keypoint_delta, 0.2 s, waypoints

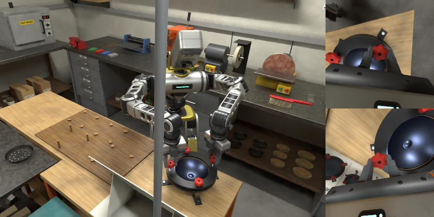R 51 705 737, 0 100 1, 97 0 26, 33. L 243 704 773, 1 100 0, 48 0 -88, 33. Base. Camera 823, 1 51 86, 100 -3 0

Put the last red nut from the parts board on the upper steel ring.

R500509500510500502491500497 L500510500496500509506500492 B500500500
